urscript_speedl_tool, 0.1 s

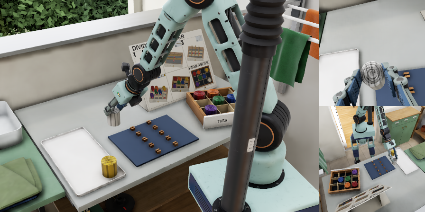R -158 663 1089, -44 76 47, 74 1 67, 45. Base. Camera 816, 1 51 86, 100 -1 0

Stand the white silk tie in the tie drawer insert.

speedl(in_tool([-0.003, 0.244, -0.006, -0.28, 0.02, 0.25]), a=5)
rq_move(177)
set_base([0.000, 0.000, 0.00])
